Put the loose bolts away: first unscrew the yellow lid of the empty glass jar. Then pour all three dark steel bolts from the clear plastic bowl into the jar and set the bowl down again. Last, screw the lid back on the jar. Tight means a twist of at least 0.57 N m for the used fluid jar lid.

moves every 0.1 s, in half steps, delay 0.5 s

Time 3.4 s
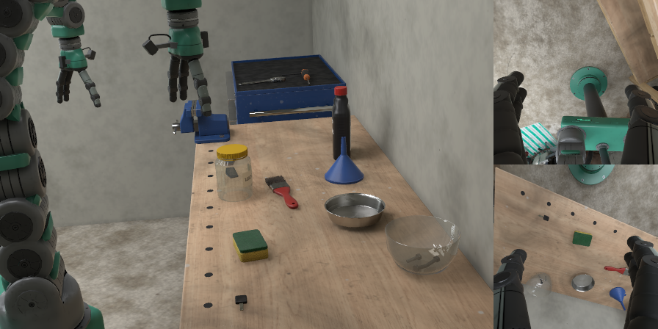C520 R466575548500600500454500589126t500425646i512574647m488574647e406512531 L372602680500600500581500441126t500575645i512426647m488426647e336525629

hold
R502506513500502500500t500506500i500494500m500494500 L507502501
R504512531500504500500t500512500i500489500m500489500 L520506499
R508522558500522500500t500511500i500489500m500489500 L538512500496506497500
R511532586500548500500t500505500i500501500m500501500 L555518500495512494500
R512538599500574500500t500504501i500497501m500497501 L572524501489522486500
R511536597502594499500t500497500i500498500m500498500 L582526500484534477500
R510534589502604499500t500501499i500497499m500497499 L583526502481544469500
R512532583502606499500t500502499i500498499m500498499 L583530502480550463500
R511530582502606499500t500503500i500499500m500499500e517534563 L580532501482550458500
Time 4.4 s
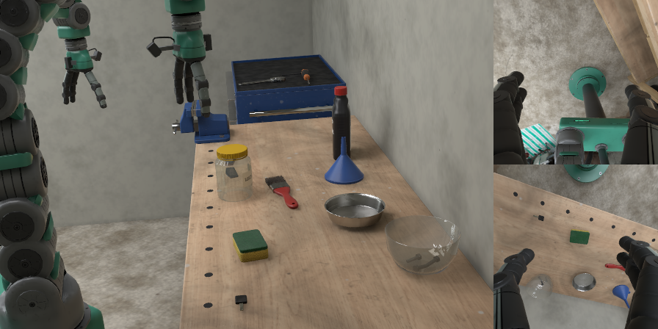C520 R467578557500600500465500594109t500436646i512563647m488563647e408513536 L378603680501600499579498439126t500575645i512426647m488426647e338526630

R510532580502604499500t500513502i500491502m500491502 L580532499484550454500
R510532580502604499500t500499500i500499500m500499500 L580534499487548451500
R510530580502602499500t500506501i500494501m500494501 L578534500491544449500
R509530578502600499500t500495499i500503499m500503499 L577534498493542448500
R509530573503596501500 L574538497495538449500
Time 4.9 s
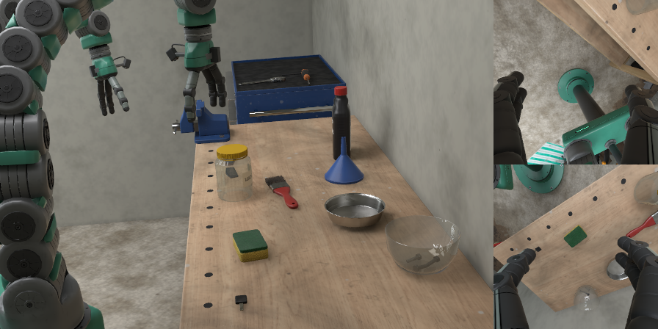C520 R470588582500600499550501587106t500438646i512561647m488561647e413521555 L400610680521595479549471418126t500575645i512426647m488426647e343535646

R509530573502594499500i500503499m500503499 L572538496497536448500
R510530571502594499500 L569538495501532446500
R509528569504592498500 L567540496501528446500
R509530569502592499500 L566540494502526445500
R509530569502592499500 L564546494504524445500
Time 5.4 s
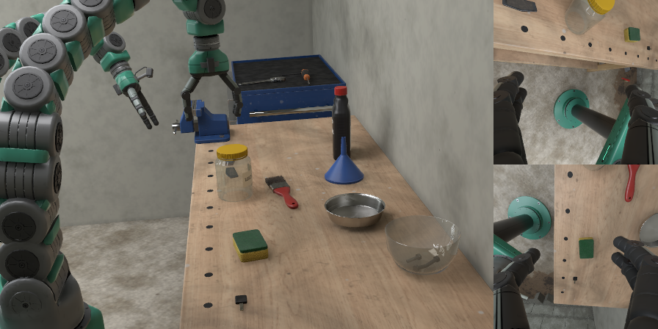C520 R473597604500600499600501503100t500441646i512558647m488558647e421531570 L423620679548575454490453412126t500575645i512426647m488426647e347557666

R509530569502590499500 L562546490504520445500e536596523
R507532570502590499500 L557552490504516449500e536592520
R509534573502590499500 L555552489506514453500e540594514
R510536575503580501500 L547552486504510462500
R511536577503566501500e540540554 L540548485503504474500
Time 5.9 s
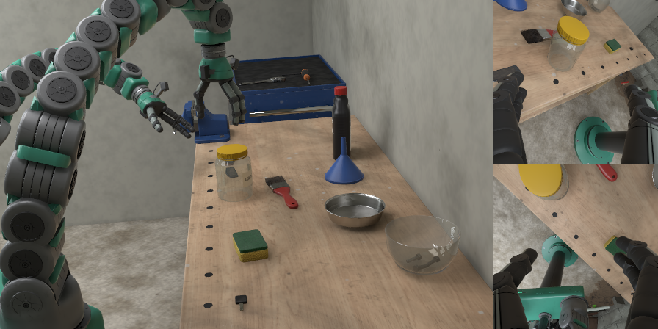C520 R475604621500600499574499433102t500440646i512559647m488559647e430537576 L440629678563551441450468420126t500575645i512426647m488426647e354576673

R512538574502554499500e525536561 L531546487501502484500
R506534564500534500500e514534556 L523538487500502491500
R504524545500516500500e509526540 L514528491
R502514523 L506514495
hold
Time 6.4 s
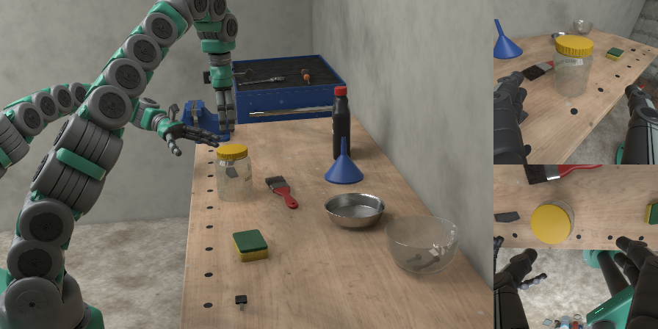C520 R477613640500600500506500400103t500440646i512559647m488559647e444549586 L454642674570526433432496427126t500575645i512426647m488426647e365600677

hold
Rt500501500 L502500499t500499500i500501500m500501500
R500508500t500503500i500499500m500499500 L511508490t500495500i500505500m500505500
R502516499t500506500i500496500m500496500e485490501 L520516481i500505500m500505500
R503530496t500501500i500499500m500499500e478486504 L533524468t500495500i500505500m500505500
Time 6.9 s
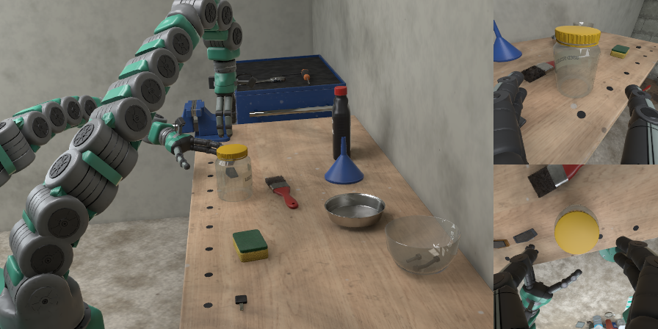C520 R479619653499600500485500401103t500440646i512559647m488559647e450557599 L458649672571522433431500427126t500575645i512426647m488426647e370609676

R502536499t500504500i500497500m500497500e478490504 L542532459t500496500i500504500m500504500
R501544497t500498500i500501500m500501500e480496505 L549534454t500496500i500503500m500503500
R502544499501500497500e484502503 L549534454t500496501i500504501m500504501
R499540498i500501500m500501500 L547526455t500501500i500501500m500501500
R502530499 L542520459t500499500i500502500m500502500
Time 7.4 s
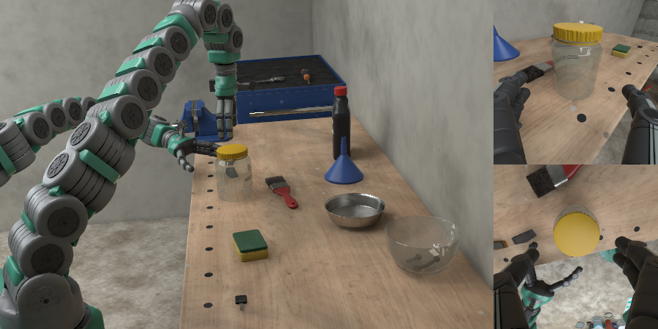C520 R479622653499600500485500401097t500443646i512557647m488557647e449556599 L461651669571522433431500427122t500570646i512431647m488431647e372610675

R499524498 L533514468t500492502i500506501m500506501
R500518500 L523508478t500499500i500500499m500500499
L510504488t500502499i500498499m500498499
hold
R498500501
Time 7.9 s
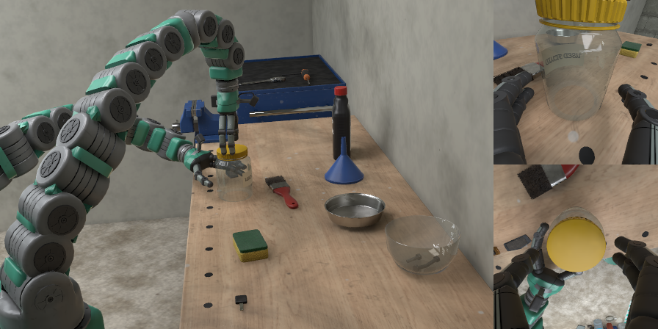C520 R479633652500600500485500401098t500442646i512558647m488558647e445556600 L474659657571522433431500428114t500567646i512436647m488436647e381614669

hold
Rt500503500i500498500m500498500 Lt500496500i500503500m500503500
Rt500509500i500492500m500492500 Lt500490500i500509500m500509500
Rt500512500i500489500m500489500 Lt500488500i500512500m500512500
Ri500489500m500489500 Lt500491500i500512500m500512500
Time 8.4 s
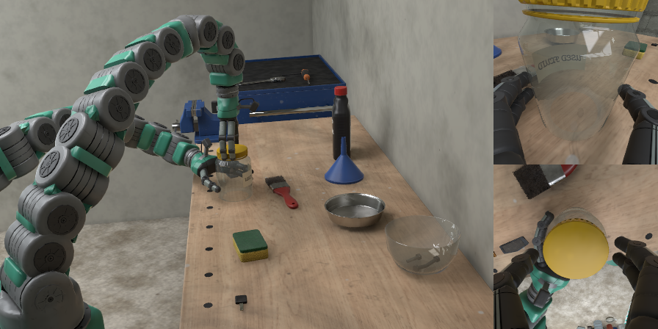C520 R479636652500600500485500401099t500442646i512558647m488558647e444557600 L478661653571522433431500427113t500566646i512436646m488436646e385615666

Rt500503500i500489500m500489500 Lt500494500i500512500m500506500
Rt500497500i500498500m500498500 Lt500501501i500503501m500504501
Rt500508500i500492500m500492500 Lt500490502i500509501m500511501
Rt500520499i500486499m500486499 Lt500479501i500517501m500518501
R501500502500498500500t500523498i500483499m500483499 Lt500476500i500519500m500519500
R501500502500488500500t500525497i500478498m500478498 Lt500473498i500522499m500522499
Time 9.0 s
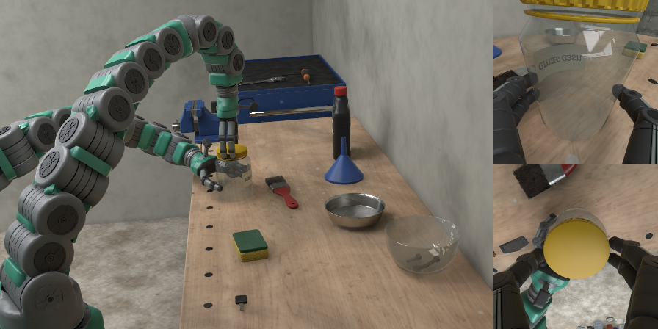C520 R479636652500600500485500401080t500451646i512549647m488548647e444557600 L478661653571522433431500427094t500557645i512446646m488445646e385615666

R500500500500476500500t500525496i500477497m500477497 Lt500473498m500522499
R500500500500460500500
R501500502500444500500
R501500502500424500500
R501500502500406500500
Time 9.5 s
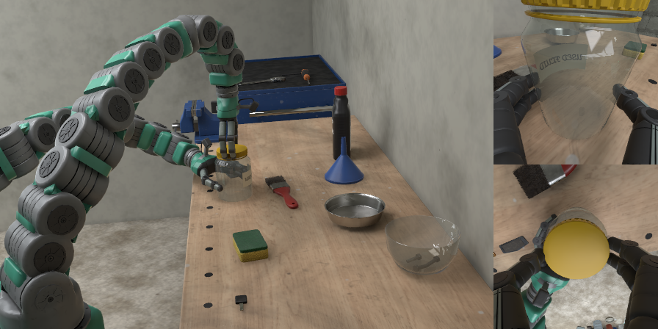C520 R479636652500600500486500401078t500452646i512547647m488547647e444557600 L478661653571522433431499427092t500556646i512448647m488448647e385615666

R501500502502394499500m500481499
R502500504503388501500 Li500524499
R502500504501386502500
R500500504501388502500
R500500504503390501500e504510494
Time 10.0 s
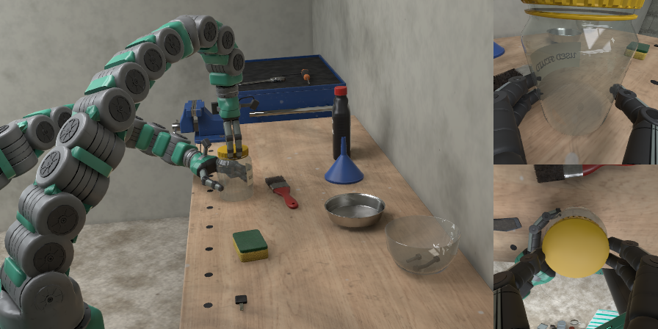C520 R479636652500600499525500403076t500452646i512547646m488544646e444557601 L478661654572522435433499426089t500554646i512448646m488448646e384614666

R499500503503390501500e505510493
R501502502501390502500e508510494
R499502503501392502500e509510496
R498502501501392502500e510512493
R498502501501392502500
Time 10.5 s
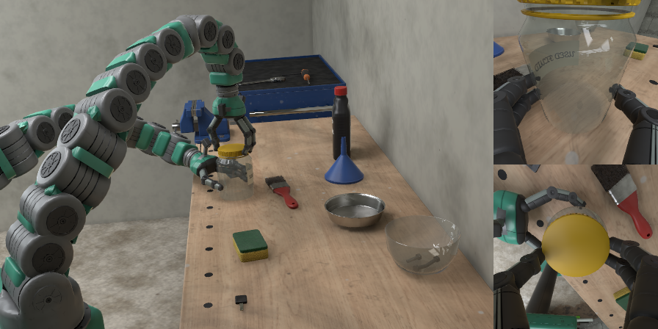C520 R479635652500600499597500474075t500453645i512547646m488544646e445558600 L478661654572522434432499426089t500554646i512447646m488448646e385615666

R498502501501392502500
R499502503501392502500e521522488
R497502504503392501500e516520488
R496502502503396501500e508510489
R496500502503396501500e497502495
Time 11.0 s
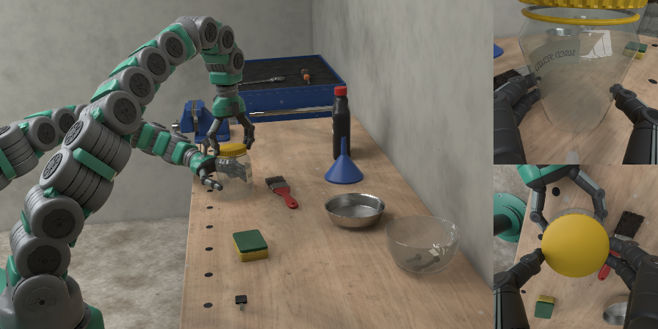C520 R480635652500600500575500567075t500453645i512547646m488543646e447561598 L478661654571522433432500427089t500554646i512448646m488449646e385615666

R496500502503396501500e494496496 Li500521500
R496500502503398501500e490490498
R496500500503398501500e494492496
R496498500501396502500e494492496
R497494499501396502500e495490498 Li500519499m500517499
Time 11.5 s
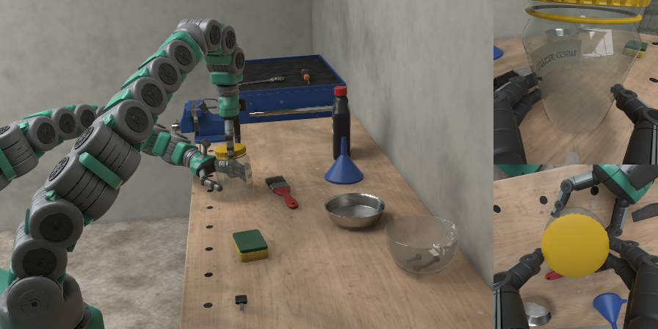C520 R480635652500600499497501600075t500452645i512547646m488543647e451565597 L478661654571522433432502427089t500556645i512449646m488450646e385615666

R497492499501398502500e496488500
R497490499501398502500e494486501
R499488498501408502500e492484502
R499490498500426500500e492486502
R499492498500452500500e496492500
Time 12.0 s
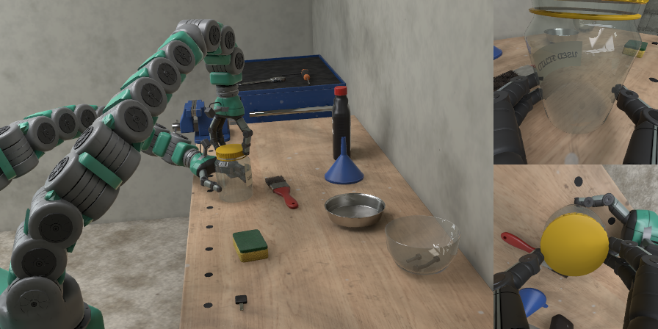C520 R480635652501600499413501548075t500452645i512546647m488542647e450565597 L478661653571522433431501427089t500557645i512450646m488451647e385615666

R502494499500478500500
hold
R500502500
hold
hold
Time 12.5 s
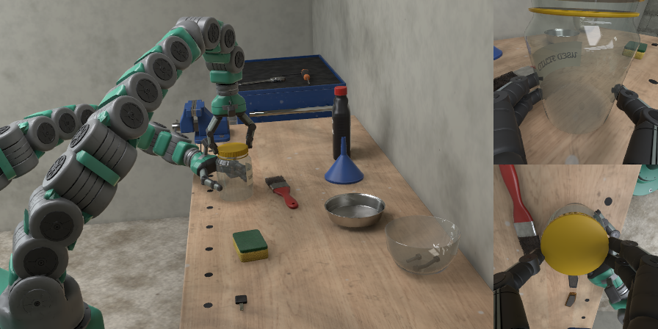C520 R479634652500600500404500472075t500452645i512546646m488543647e449562597 L478661653571522433431500427089t500556645i512450646m488451646e385615666

R499482498e494486501
R503464492e492472497
R512456465500502500500
R528462433500506500500
R535480407500510500500
R541502391500516500500
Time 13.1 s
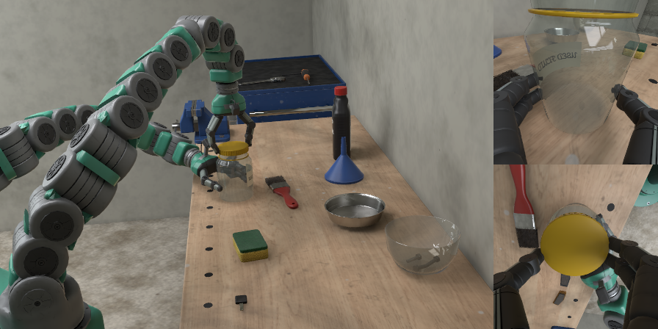C520 R479633652500600500406500466075t500452645i512546646m488543647e449561597 L478661653571522433431500427089t500556645i512450646m488450646e385615666

R541528391499518498500
R538550399497518499500
R530578421497518499500
R523600447497518499500
R512614470497512499500
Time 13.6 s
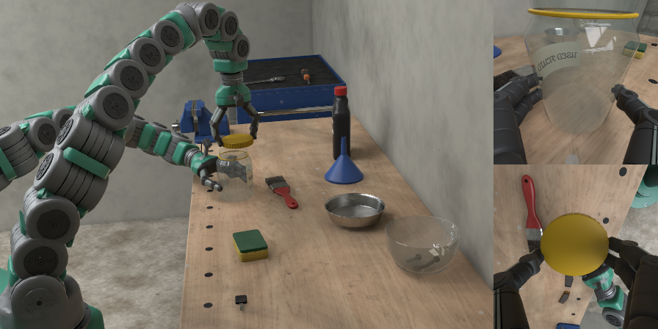C520 R485625636500600501404500472075t500452645i512546646m488543647e445549587 L478661653571522433431500427089t500556645i512450646m488450646e385615666

R504618489499506498500
R499606498
R501584502
R500558500
R498536501
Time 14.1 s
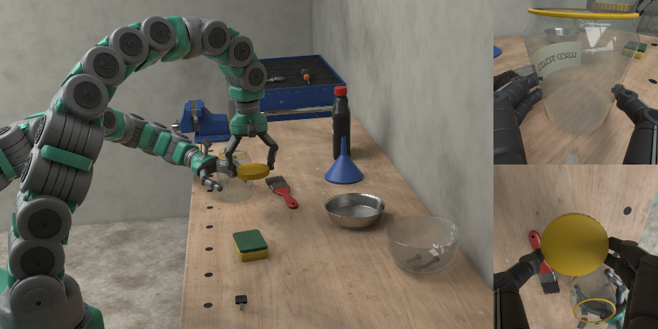C520 R493644615499600500401499488075t500452645i512546646m488543647e446553582 L478661653571522433431500427089t500556645i512450646m488450646e385615666

R499516503
hold
hold
Rt500513499i500489499m500492499
R500498500t500501500i500500501m500500501
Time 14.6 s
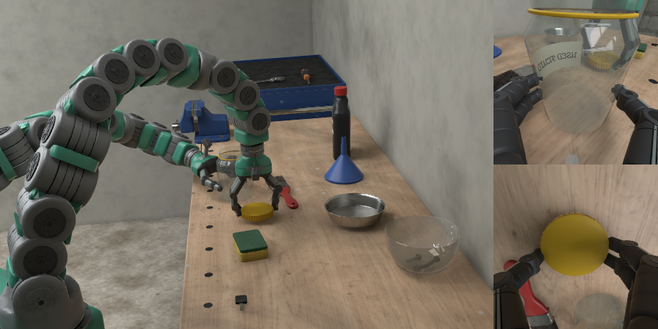C520 R494666614500600500401500489075t500452645i512546646m488543647e449562586 L478661653571522433431500427089t500556645i512450646m488450646e385615666

Rt500499500i500501500m500501500
Rt500499500i500501500m500501500
Rt500498500i500501500m500501500
Rt500498500i500502500m500502500
Rt500492500i500508500m500511500
R500494500
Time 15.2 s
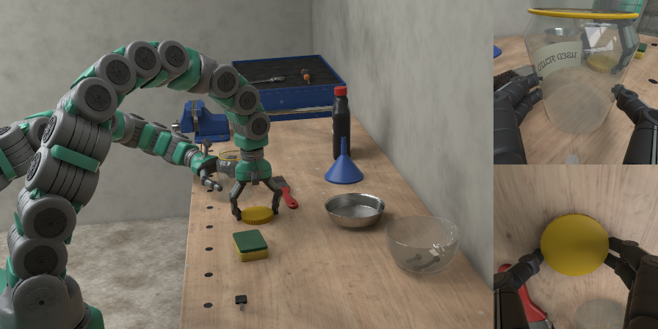C520 R494668615500600500401500489078t500451645i512548647m488544647e449563587 L478661653571522433431500427089t500556645i512450646m488450646e385615666

R500472500t500496500
R502448499500502500500
R507416496500504500500e486462480
R516394488502510499500
R542400466504522494500
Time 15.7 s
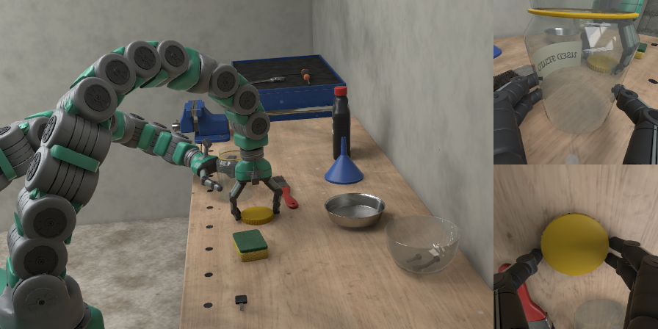C520 R494667615500600500401500489090t500445645i512553647m488551647e448562587 L478661653571522433431500427089t500556645i512450646m488450646e385615666

R566424448506536490500
R587450436509546487500
R594468428511550486500
R597476424514552487500
R597478424515554486500
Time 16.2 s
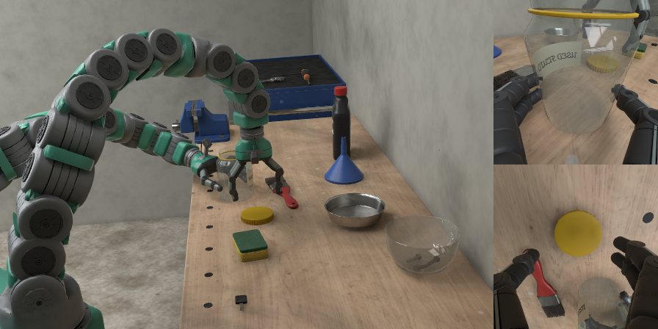C520 R495651614501600501400501493096t500443645i512556647m488555647e446554582 L478661653571522433431500427089t500556645i512450646m488450646e385615666

R597478426516554488500
R599478425518552487500e539502448
R599480425518552487500
R597484424521550488500
R597488426523550489500
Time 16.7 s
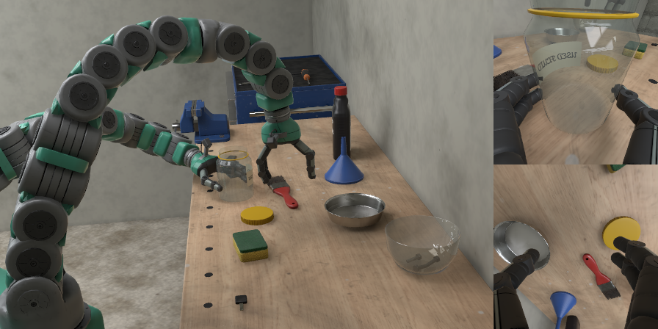C520 R520636595515599508408511538096t500443645i512556647m488556647e456547564 L478661653571522433431500427089t500556645i512450646m488450646e385615666

R599492425523546489500
R599500425518536491500
R595510429513526494500
R577518443507514496500
R554514460
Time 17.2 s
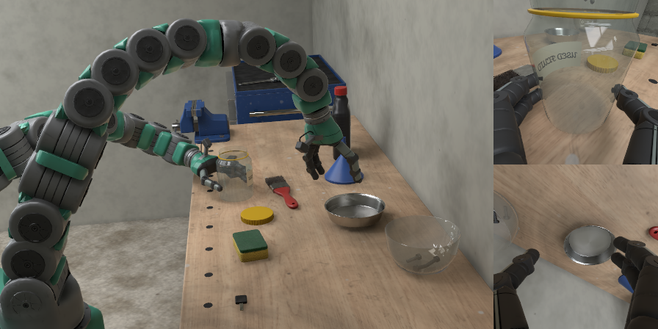C520 R547631575530594514437508578096t500443645i512556647m488556647e468548549 L478661653571522433431500427089t500556645i512450646m488450646e385615666

R528510480501500497500
hold
hold
R498500501500500500500
R500502500t500508501i500497500m500499500
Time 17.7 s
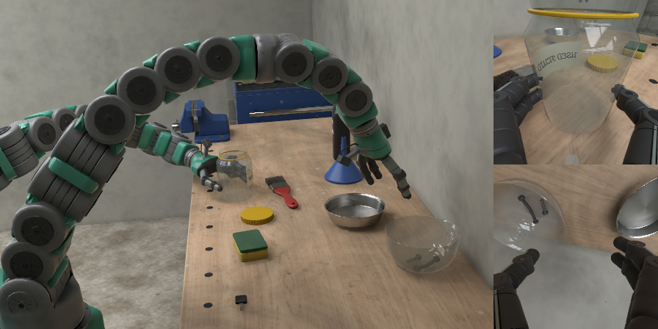C520 R570632558538591517459500591096t500443645i512556647m488556647e484555535 L478661653571522433431500427089t500556645i512450646m488450646e385615666

R500512500t500513501i500492500m500493500
R500522500t500514500i500488500m500490499
R499532498t500508500i500488500m500489500
R499540498i500488500m500489500
R500544500t500501500i500488500m500488500
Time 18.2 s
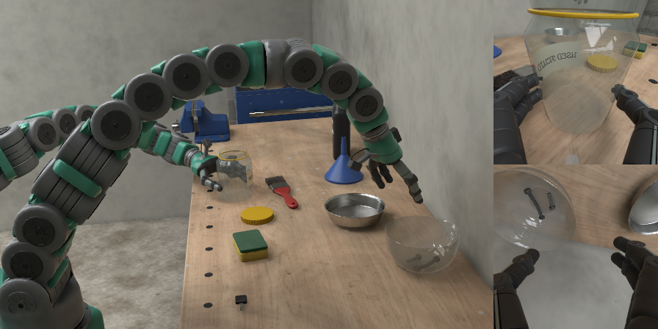C520 R572633556539591517459500591096t500443645i512556647m488556647e484556534 L478661653571522433431500427089t500556645i512450646m488450646e385615666

R500544500t500503500i500488500m500488500
R499542498t500506500i500488500m500488500
R499540498t500511500i500488500m500488500
R500534500t500512500i500495500m500489500
R498528501t500512500i500495500m500494500
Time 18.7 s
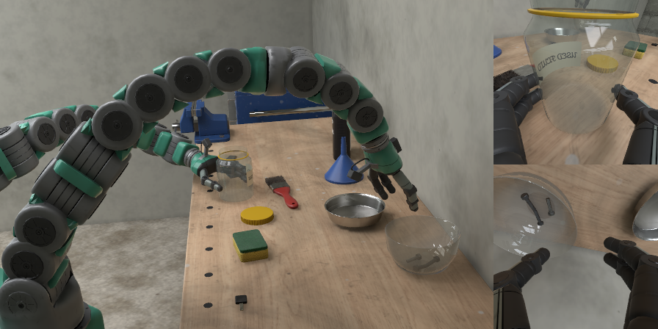C520 R572641556538591517459500591067t500457646i512540647m488542647e486559534 L478661653571522433431500427089t500556645i512450646m488450646e385615666

R500520500t500503499m500497499
R500516500t500509497i500490498m500492498
R501510502t500504500i500498500m500499500
Rt500507499i500496499m500496499
Rt500499501i500503501m500503501
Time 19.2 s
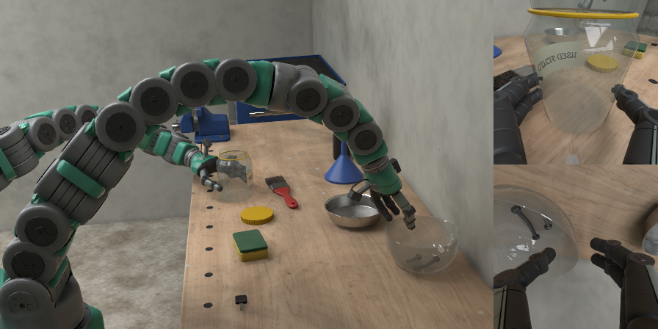C520 R572651556538591517459500591039t500469646i512526647m488525647e488564535 L478661653571522433431500427089t500556645i512450646m488450646e385615666

Rt500499501 Lt500472499
Rt500501501i500499501m500499501
Rt500504500i500495500m500496500
Rt500505500m500495500
Rt500505500i500494500m500495500
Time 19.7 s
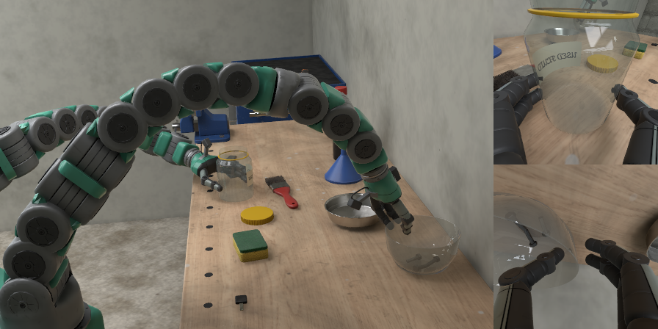C520 R572654556538591517459500591025t500478645i512520646m488520646e488565535 L478661653571522433431500427089t500556645i512450646m488450646e385615666

Rt500505500i500495500m500495500
Rt500505500i500495500m500495500
Rt500505500i500495500m500495500
Rt500505500i500495500m500495500
Rt500505500i500495500m500495500
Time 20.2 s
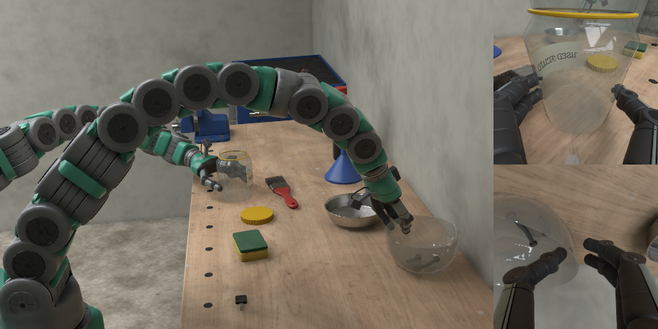C520 R572654556538591517459500591019t500481645i512517647m488517647e488565535 L478661653571522433431500427089t500556645i512450646m488450646e385615666

Rt500505500i500494500m500495500
Rt500499500i500495500m500495500
Rt500504498i500497498m500497498
Rt500513494i500491495m500492496
Rt500521489i500486492m500487493
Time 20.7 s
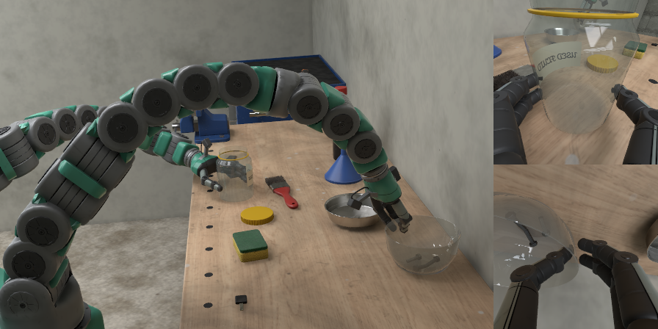C520 R572654556538591517459500591004t500488645i512509647m488510647e488565535 L478661653571522433431500427089t500556645i512450646m488450646e385615666

Rt500522488i500484492m500485493
Rm500484492
Ri500483492
hold
R500496500
